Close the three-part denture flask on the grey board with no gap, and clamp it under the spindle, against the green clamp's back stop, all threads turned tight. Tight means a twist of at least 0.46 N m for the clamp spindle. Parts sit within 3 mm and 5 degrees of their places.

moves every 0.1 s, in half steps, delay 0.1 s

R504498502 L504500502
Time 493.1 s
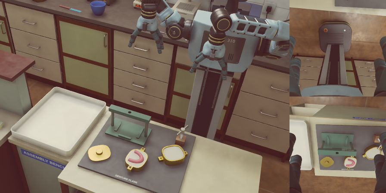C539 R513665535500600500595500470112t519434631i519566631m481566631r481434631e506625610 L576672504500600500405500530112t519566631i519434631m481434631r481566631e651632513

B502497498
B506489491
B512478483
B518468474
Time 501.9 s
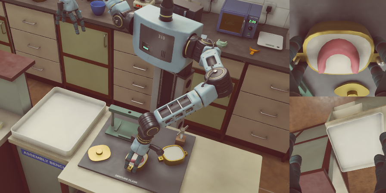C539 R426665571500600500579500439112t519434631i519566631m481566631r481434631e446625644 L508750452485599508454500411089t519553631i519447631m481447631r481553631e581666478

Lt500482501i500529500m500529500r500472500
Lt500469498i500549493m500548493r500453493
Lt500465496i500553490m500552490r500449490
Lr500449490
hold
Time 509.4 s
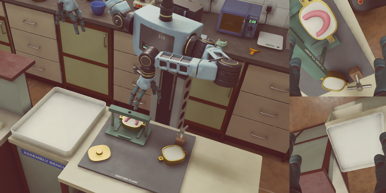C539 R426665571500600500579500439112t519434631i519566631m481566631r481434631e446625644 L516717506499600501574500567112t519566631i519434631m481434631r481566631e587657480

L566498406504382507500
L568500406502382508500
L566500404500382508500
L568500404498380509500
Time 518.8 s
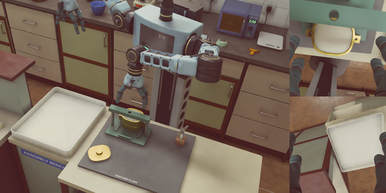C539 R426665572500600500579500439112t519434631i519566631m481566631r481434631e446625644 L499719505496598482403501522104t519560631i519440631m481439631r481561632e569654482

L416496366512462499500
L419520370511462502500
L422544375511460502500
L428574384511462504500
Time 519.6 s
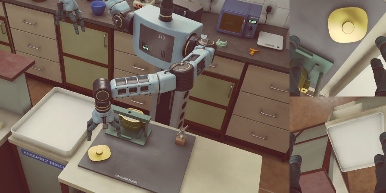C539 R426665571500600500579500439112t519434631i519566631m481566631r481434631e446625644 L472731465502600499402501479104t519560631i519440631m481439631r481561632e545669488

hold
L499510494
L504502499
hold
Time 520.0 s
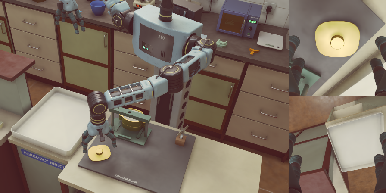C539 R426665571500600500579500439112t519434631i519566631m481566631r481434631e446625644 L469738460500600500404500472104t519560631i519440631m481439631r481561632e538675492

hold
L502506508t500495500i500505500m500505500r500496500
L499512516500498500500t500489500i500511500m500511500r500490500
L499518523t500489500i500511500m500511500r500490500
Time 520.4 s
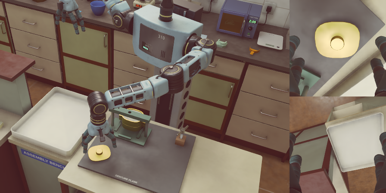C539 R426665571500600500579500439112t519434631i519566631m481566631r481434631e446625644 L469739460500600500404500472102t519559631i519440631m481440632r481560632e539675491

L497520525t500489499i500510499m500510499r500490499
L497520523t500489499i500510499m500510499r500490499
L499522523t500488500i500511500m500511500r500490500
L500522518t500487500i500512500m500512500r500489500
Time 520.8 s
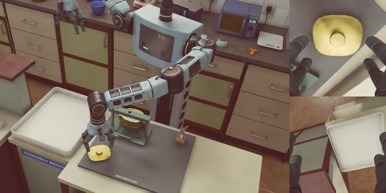C539 R426665571500600500579500439112t519434631i519566631m481566631r481434631e446625644 L468742463500600500404500471075t519544631i519453631m481453631r481548631e539676491

L501524514t500487500i500512500m500512500r500488500
L500526510t500488500i500512500m500512500r500489500
L501528506t500495500i500512500m500512500r500488500
L503526503t500496500i500505500m500505500r500494500
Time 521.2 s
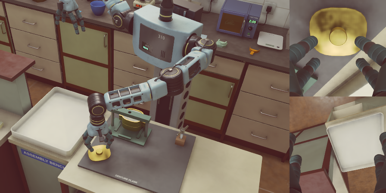C539 R426665571500600500579500439112t519434631i519566631m481566631r481434631e446625644 L467746466500600500404500471046t519529631i519466631m481466631r481535631e539678492

L504520501i500505500m500505500r500494500
Lt500499500r500497499
L504504499t500498500i500504499m500504499r500496499
hold
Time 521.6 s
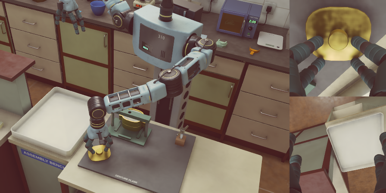C539 R426665571500600500579500439112t519434631i519566631m481566631r481434631e446625644 L467750466500600500404500471036t519526631i519473631m481473631r481528631e538680492

L502502502i500503499m500503499r500496499
Lt500501500i500500501m500500501r500499500
Lt500495501i500504501m500505501r500495501
Lt500489501i500511501m500511501r500490501
Lt500489500m500511500r500489500
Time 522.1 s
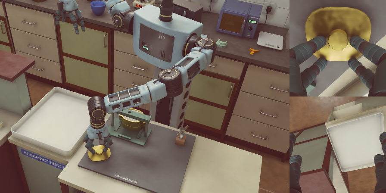C539 R426665571500600500579500439112t519434631i519566631m481566631r481434631e446625644 L467750466500600500404500471029t519522631i519477631m481477631r481523631e538680492

Lt500494497i500509497m500509497r500492497
Lt500484492i500526487m500522489r500478489
Lt500474485i500539475m500532478r500468479
Lt500473485i500540474m500529479r500470479
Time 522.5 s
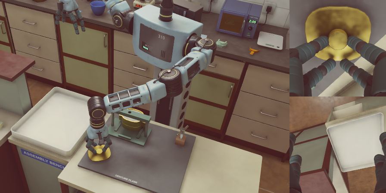C539 R426665571500600500579500439112t519434631i519566631m481566631r481434631e446625644 L467750466500600500404500471022t519519631i519481631m481494627r481507626e538680492

Lt500472485i500540473m500524482r500476482
Li500540473
L502502500
L502498500t500475488i500537477m500521486r500479486
L502484500t500473485i500540473m500524482r500476482
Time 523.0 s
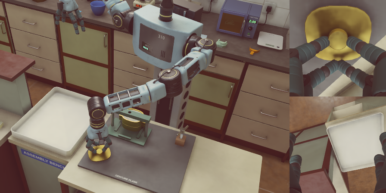C539 R426665571500600500579500439112t519434631i519566631m481566631r481434631e446625644 L467750466501600500404500471020t519518630i519482630m481495625r481505625e538680492

L504464501
L510426510500504502500t500475488i500537477m500521486r500479486
L521392524500510502500t500473486i500540473m500524482r500476483e535434472
L535370542500518500500
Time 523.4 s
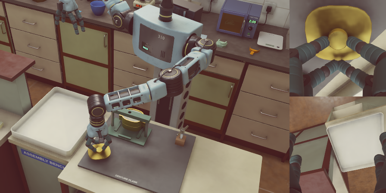C539 R426665571500600500579500439112t519434631i519566631m481566631r481434631e446625644 L467746466500600500404500472020t519518630i519482630m481495625r481505625e539677491

L547366558500524500500
L558374572500530500500
L567388586502532500500
L578414600502534498500
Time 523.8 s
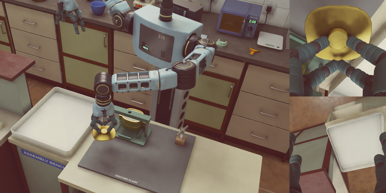C539 R426665571500600500579500439112t519434631i519566631m481566631r481434631e446625644 L474724475499600499401499484020t519518630i519482630m481495625r481505625e550664485

L587438612502532498500
L595464619502532498500
L598484622502530498500
L598498624502530498500e558486492
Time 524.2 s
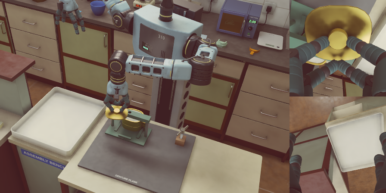C539 R426665571500600500579500439112t519434631i519566631m481566631r481434631e446625644 L487713493499600499400499503020t519518630i519482630m481495625r481505625e564657482

L596510623502532498500e546492494
L587538612502534498500e531506493
L572566591502536498500e517520492
L541584538502530498500e506534491
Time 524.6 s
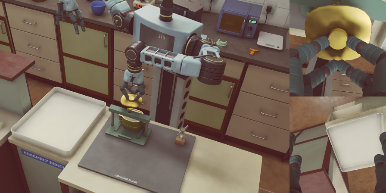C539 R426665571500600500579500439112t519434631i519566631m481566631r481434631e446625644 L501713511499600499402499519020t519518630i519482630m481495625r481505625e572655481

L510584488502522500500e502538491
L487564450502512500500
L479540439
L486518454
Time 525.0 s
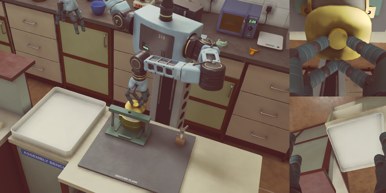C539 R426665571500600500579500439112t519434631i519566631m481566631r481434631e446625644 L506728515500600500407500536020t519518630i519482630m481495625r481505625e573661479

L493504477
hold
hold
hold
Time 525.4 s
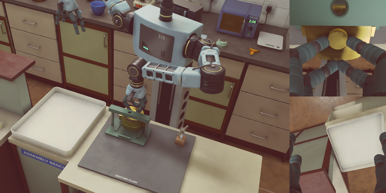C539 R426665571500600500579500439112t519434631i519566631m481566631r481434631e446625644 L504731509500600501407500536020t519518630i519482630m481495625r481505625e574663479

hold
L503502503498500498500t499473487i500541472
L503506505497500497500
L501510506
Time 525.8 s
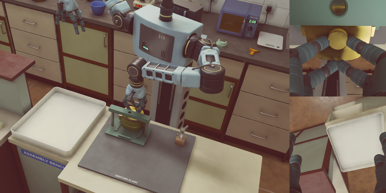C539 R426665571500600500579500439112t519434631i519566631m481566631r481434631e446625644 L504731509501600500407500536020t519518630i519482630m481495625r481505625e573663479

L501510504
L502510502
L502508502
hold
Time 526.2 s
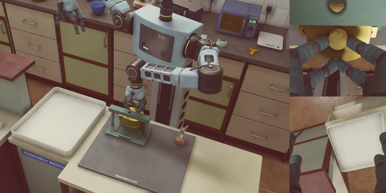C539 R426665571500600500579500439112t519434631i519566631m481566631r481434631e446625644 L504733510502600500407502536020t518518630i519482630m481495625r481505625e572664479

hold
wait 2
Lt500486494i500523489m500513492r500487492
L502498500t500501500i500501500m500499500r500499500
L502496500t500502500i500498500m500498500r500502500
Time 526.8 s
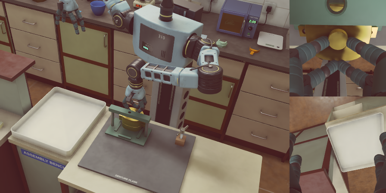C539 R426665571500600500579500439112t519434631i519566631m481566631r481434631e446625644 L504733510502600499407502536020t518518630i519482630m481495625r481505625e572664479

L505490503t500504500i500496500m500496500r500504500
L507484513497500503500t500506500i500494500m500489502r500511502
L514480526491500504500t500507501i500494500m500486504r500514504
L519486543481500508500t501503501i500496500m500486504r500514504
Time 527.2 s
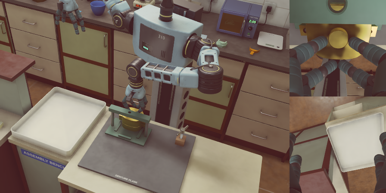C539 R426665571500600500579500439112t519434631i519566631m481566631r481434631e446625644 L504733510502600499407502536027t518522630i519479631m481492626r481508626e572663479

L527496558474500512500m500490503r500510503
L528508566468500515500m500493502r500507502
L528520564468502515500
L522538546472502512500e435492520
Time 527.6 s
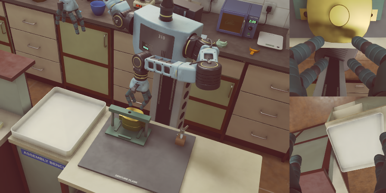C539 R426665571500600500579500439112t519434631i519566631m481566631r481434631e446625644 L508731519495599485407501536036t519526631i519474631m481477630r481523630e569660480

L514554528476500511500
L507566513477500509500
L503570503479500508500
L501562496483500508500
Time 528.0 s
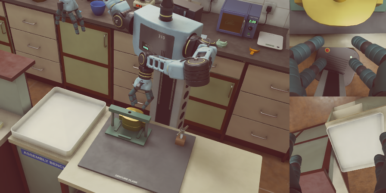C539 R426665571500600500579500439112t519434631i519566631m481566631r481434631e446625644 L510739524488594469407500536036t519526631i519474631m481475631r481525631e558660483

L500548490487500507500
L500528492493500504500
L501514494
hold
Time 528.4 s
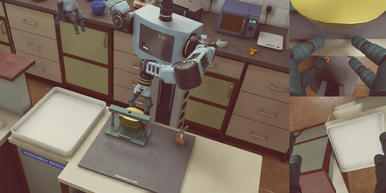C539 R426665571500600500579500439112t519434631i519566631m481566631r481434631e446625644 L510748523485591461407500536036t519526631i519474631m481475631r481525631e552665485

hold
L502498502
L502498500
L498498490
L494498481
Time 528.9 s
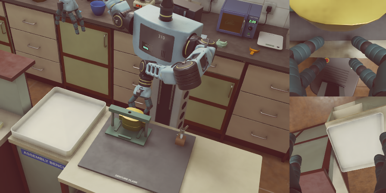C539 R426665571500600500579500439112t519434631i519566631m481566631r481434631e446625644 L509749522485591461407500536036t519526631i519474631m481475631r481525631e551665485

L492498473
L491498469
L489498470
L489498468
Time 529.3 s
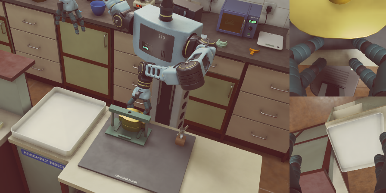C539 R426665571500600500579500439112t519434631i519566631m481566631r481434631e446625644 L508748518485591461407500536036t519526631i519474631m481475631r481525631e554664484

L489496468
L489496470
L492498473
L493498479i500501501
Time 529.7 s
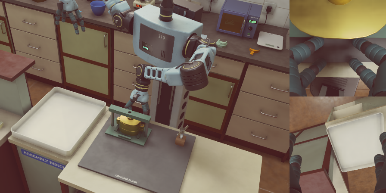C539 R426665571500600500579500439112t519434631i519566631m481566631r481434631e446625644 L506748513485591461407500536037t519526631i519474631m481475631r481525631e557663482

L494498481t499499500
L494498483
L498500488
hold
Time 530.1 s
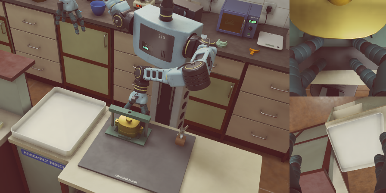C539 R426665571500600500579500439112t519434631i519566631m481566631r481434631e446625644 L504748510485591461407500536036t518526631i519473632m481475631r481525631e559663482

hold
Lt501499500i500501499
hold
L502498502
L512486518504502499500
L521466530511500496500i500502500
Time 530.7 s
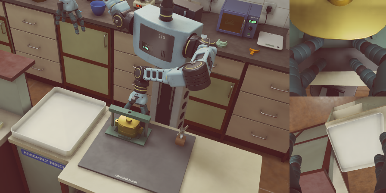C539 R426665571500600500579500439112t519434631i519566631m481566631r481434631e446625644 L504748509485591461407500536036t518526631i519473631m481475631r481525631e559663482

L534428524537500484500i500501500
L543392501560502475500t500501500
L556372476561508477500i500499500
L571372456546514486500
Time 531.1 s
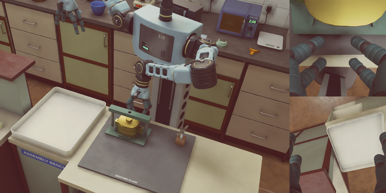C539 R426665571500600500579500439112t519434631i519566631m481566631r481434631e446625644 L509738513493597476407502536034t519525631i519475631m481475631r481525631e569659480

L591394438525522493500e655494516
L607420424511526496500e655510528
L619452415505530497500e654532541
L626480410503530495500
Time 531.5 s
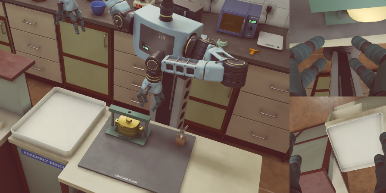C539 R426665571500600500579500439112t519434631i519566631m481566631r481434631e445625644 L520721505497600497410499544036t519526631i519474631m481475631r481525631e597657482

L628508409501530496500
L624526410501530496500
L609538424501526496500
L588540441501520496500
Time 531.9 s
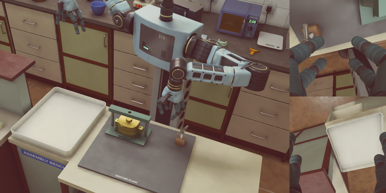C539 R427664571500600500579500439112t519434631i519566631m481566631r481434631e445625644 L541718490497600499420498559036t519526631i519474631m481475631r481526631e621668492

L556530464499512496500
hold
hold
hold
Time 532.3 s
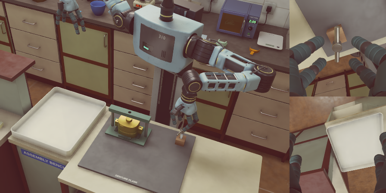C539 R427664571500600500579500439112t519434631i519566631m481566631r481434631e445625644 L555724480499600501427499568036t519526631i519474631m481475631r481526631e629674499

hold
L506516509t500495500i500505500m500505500r500495500
L512534516500500498500
L512544520t500495500m500505500
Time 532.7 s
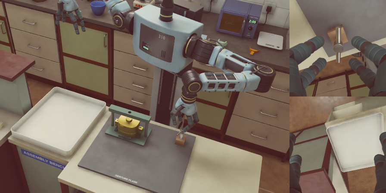C539 R426665571500600500579500439112t519434631i519566631m481566631r481434631e446625644 L555725480499600500427499568035t519525631i519474631m481475631r481525631e629674499

L510544516t500496500i500505500m500504500r500496500
L506540511i500503499m500503499r500497499
L503536505t500498500i500503500m500502500r500498500
L503524503t500498499i500503499m500504499r500497499
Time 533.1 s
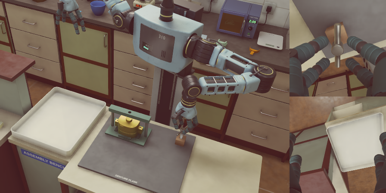C539 R427664571500600500579500439112t519434631i519566631m481566631r481434631e446625644 L557732483500600500427500568023t519520631i519480631m481481631r481520631e631675500

Lt500499500i500499500m500499500r500501500
L500502502498500500500t500498500i500502500m500502500r500498500
Lt500500501i500500501m500499501r500500501
hold
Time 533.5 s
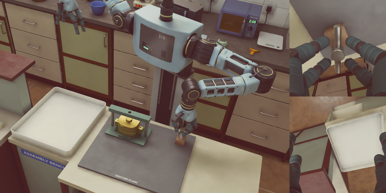C539 R427665571500600500579500439112t519434631i519566631m481566631r481434631e446625644 L557735483500600500427500568020t519518631i519481630m481482630r481519630e631676501

Lt500495500i500504500m500504500r500496500
Li500505500m500505500r500495500
L500498500t500494500i500505500m500505500r500495500
Lt500495500i500505500m500505500r500495500
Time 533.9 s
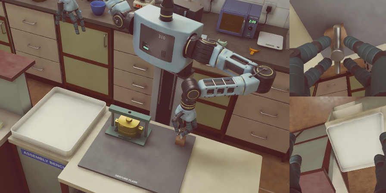C539 R427665571500600500579500439112t519434631i519566631m481566631r481434631e446625644 L557735483500600499427500568016t519516631i519483631m481483631r481517631e631676501

Lt500495500i500505500m500505500r500495500
Li500505500m500505500r500495500
Lt500497499i500504499m500504499r500496499
Lt500491496i500513494m500513494r500488494
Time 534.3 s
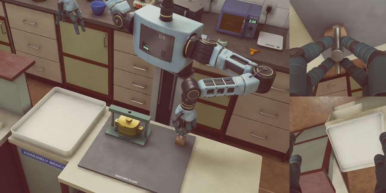C539 R427664571500600500579500439112t519434631i519566631m481566631r481434631e446625644 L557735483500600499427501568007t519510632i519488632m481488632r481512632e631676500

Lt500486493i500522489m500521489r500479489
Lt500484491i500524486m500523487r500477487
L500496502t500485492i500523487r500478488
L502478502
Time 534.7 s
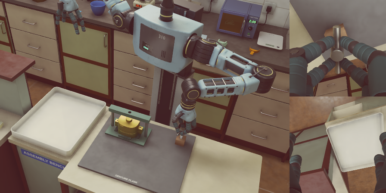C539 R427665571500600500579500439112t519434631i519566631m481566631r481434631e446625644 L557735483500600499427500568003t519509630i519489631m481490631r481510631e631676500

L500452502
L498426502500498500500
L491406504500492500500
L467392509500474500500
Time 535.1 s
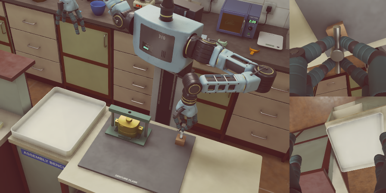C539 R427664571500600500579500439112t519434631i519566631m481566631r481434631e446625644 L557727482500600499426500568003t519509630i519489631m481490631r481510631e631675501

L440384515500454500500e438446448
L412386521502434498500e417422436
L395394524502420498500
L383404527500410500500
